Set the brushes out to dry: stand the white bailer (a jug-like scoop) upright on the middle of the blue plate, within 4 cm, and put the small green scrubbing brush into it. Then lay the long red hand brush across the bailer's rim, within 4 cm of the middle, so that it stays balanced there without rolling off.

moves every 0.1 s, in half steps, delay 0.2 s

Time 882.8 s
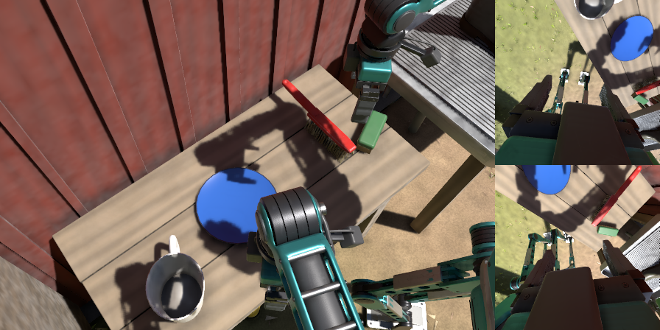C562 R555673379500600500511500599094e620599408 L513674294500600500511500599094e540622226

hold
R500504500 L500504500
R500516500e500516500 L500516500e500516500
R500532500e500534500 L500532500e500532500
R500544500e500542500 L500544500e500542500
R500550500e497544501 L500550500e498546499
R500548500e497542501 L500550500e498546499
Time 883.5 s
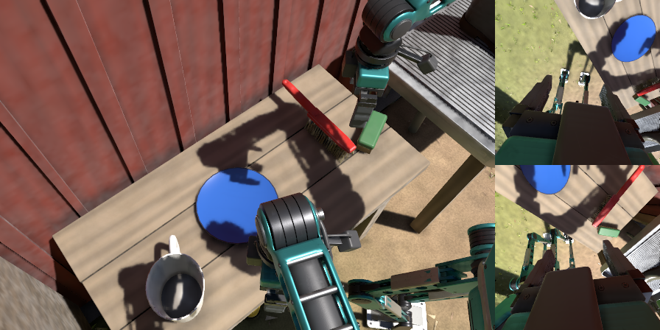C562 R555680379500600500511500599094e619605408 L513680294500600500511500599094e540628226

R500542500e500540500 L500542500e500540500
R500540500e500540500 L500540500e500540500
R500536500e500540500 L500536500e500538500
R500538500e500540500 L500538500e500538500
R500538500e500540500 L500538500e500538500
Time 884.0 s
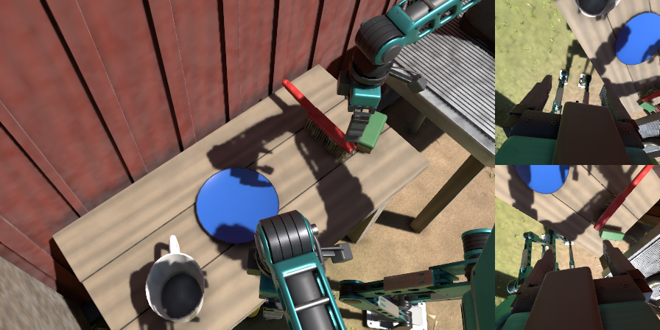C562 R555692379500600500511500599094e619617408 L514693294500600500511500599094e540640226

R500534500e501538498 L500534500e500538500
R500524500e503534497 L500522500e502532501
L500508500
hold
L500500500
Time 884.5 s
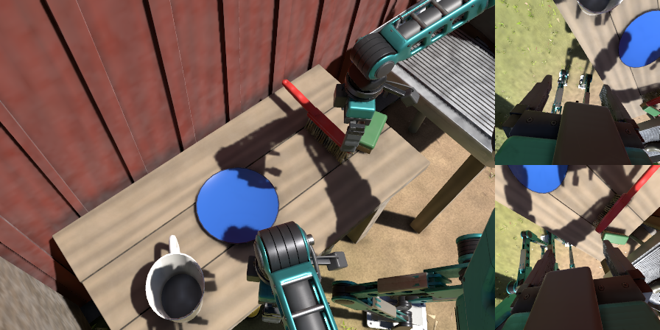C562 R555699379500600500511500599094e620626408 L514700294500600500511500599094e541649226

hold
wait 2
R499500502
R500498509499504502500
R503498517497508503500
R504498524497510503500
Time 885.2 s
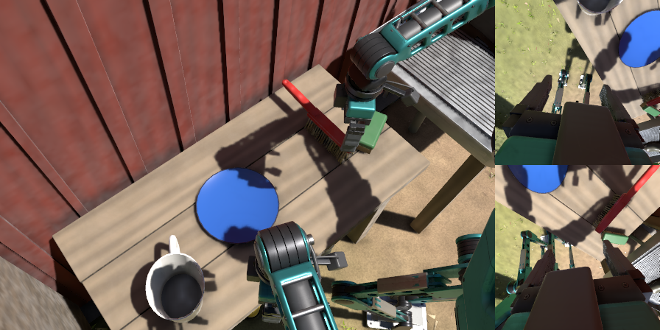C562 R555699379500600500511500599094e620626408 L513700294500600500511500599094e540648226

R504498529497512503500e525526518
R505498531494516504500e529536522
R508502535493518506500e533544524
R508508535491518505500e533552524
R507512532489518504500e528560524
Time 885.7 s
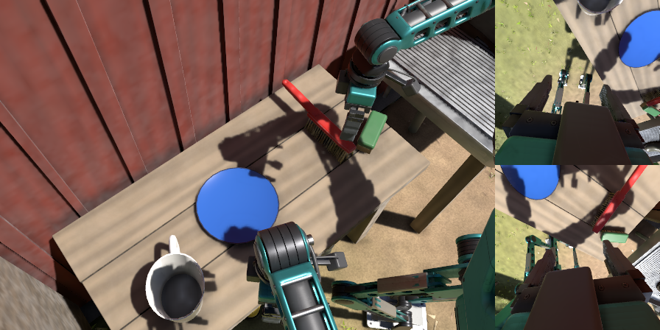C562 R556698387496600495523505597094e628635414 L513700294500600500511500599094e540648226

R504518529488518503500e520570524
R501524521486516502500e511576523
R498528510485512500500e501580521
R492532498486508498500e492584518
R485534489486504498500e478582514
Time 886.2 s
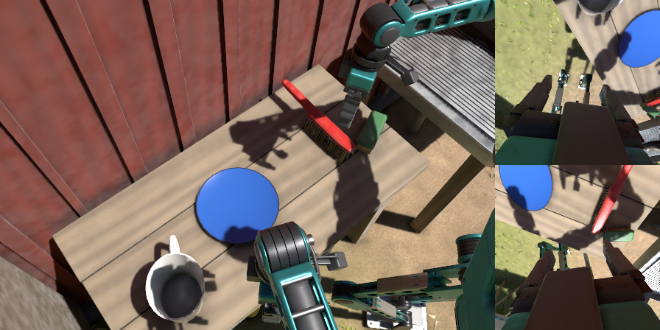C562 R557703394491598484538518591094e633655420 L514700294500600500511500599094e540649226

R477534478486500498500e465580508
R469530468488498497500e449578505
R465526457492494494500e439572498
R459516450497488497500e425554491
R457510445502486496500e418540486
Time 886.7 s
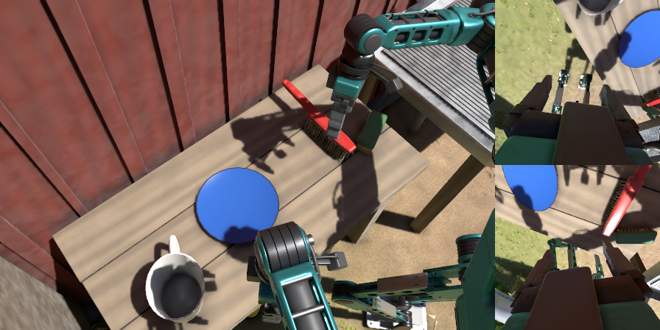C562 R551712388494596471540529587094e622676422 L514700294500600500511500599094e540648226

R456502442503484497500e416530481
R456496442507484499500e416518476
R457490445512484499500e416508472
R461486447515484500500e419498469
R465482451517484501500e429486472
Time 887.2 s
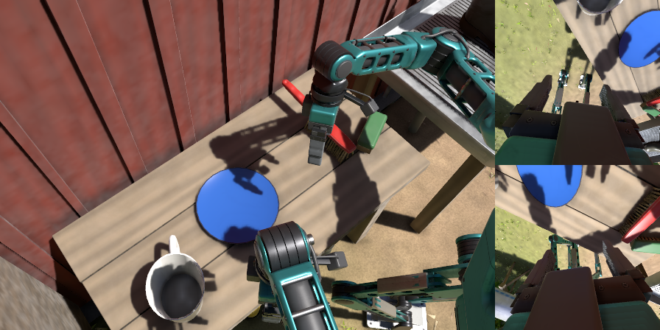C562 R539713373501597475528524593094e599684416 L514700294500600500511500599094e540648226

R471480458516486503500e437480471
R475478464516488503500e448478474
R479480470516490503500e455476474
R482482476516494503500e461480475
R487484481512494503500e470482479
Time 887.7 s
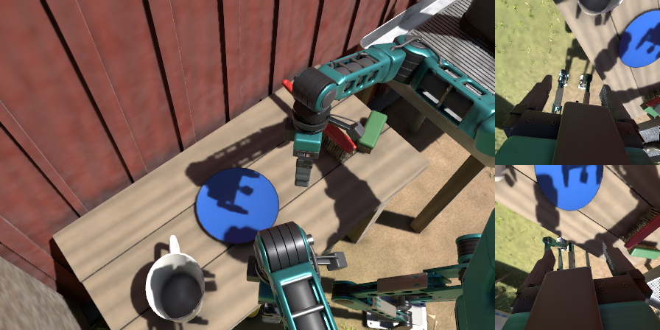C562 R531708361502600491515509599094e582678408 L514700294500600500511500599094e540648226

R491488487507496503500e482486487
R494492493505498503500e490490493
R497498497
hold
hold
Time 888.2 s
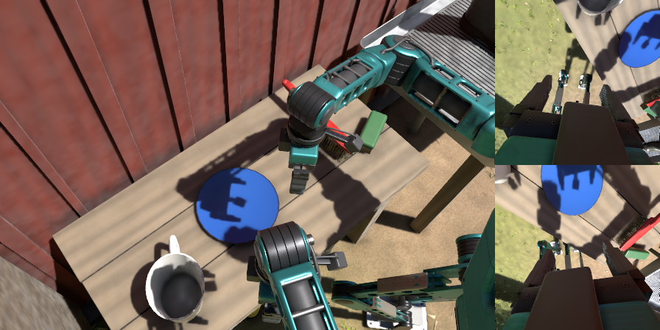C562 R528704357500600500511500599094e577675405 L514700294500600500511500599094e540648226

R496496498495508502460e505492504
R494494495490516502460e509484509
R485494491485522504460e509478509
R474498486482528505460e505484504
R463506481480530504461e500500500
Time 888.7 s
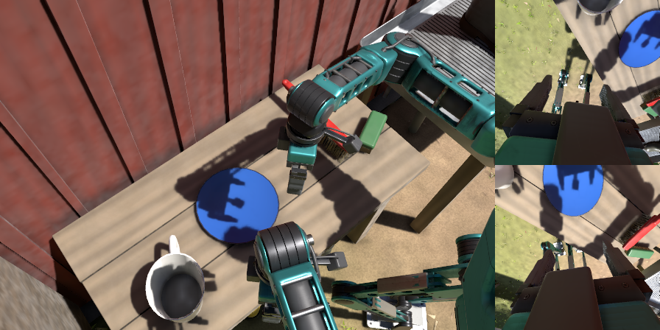C562 R527704356499600495519505598088e578672406 L514700294500600500511500599094e540649226

R454512476480530506500
R444518474481530507500
R437524473482530505500
R432528471482530505500
R427532468480530506500
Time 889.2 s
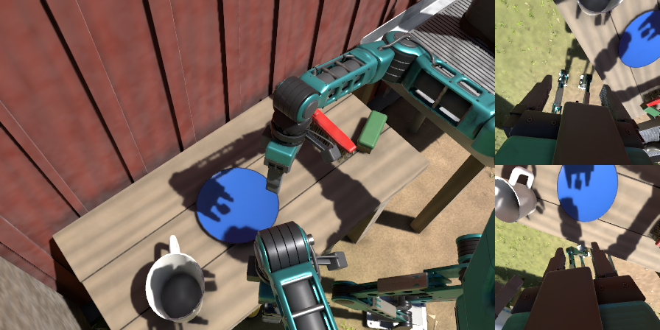C562 R514707350490597479545523586045e575675403 L514700294500600500511500599094e540648226

R425534467481530507500
R423536466481532507500
R423538466481532507500
R425538467481530507500
R429536472481530507500
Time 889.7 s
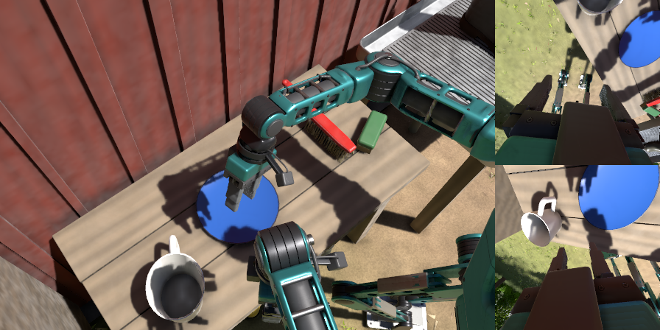C562 R493716341477591467566540564044e567682394 L514700294500600500511500599094e540648226

R433534473481530507500
R438532476480530506500
R447528477481532507500
R457524482481532507500
R467518487481528507500
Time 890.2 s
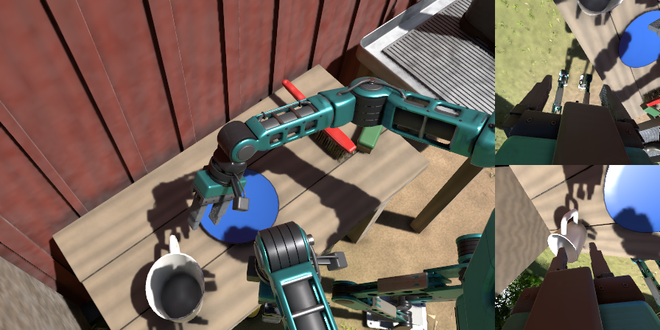C562 R475726333462583459578552534044e562689385 L513700294500600500511500599094e540648226

R477512494485524504500
R489506495489516504500
R496502498495508502500
hold
hold
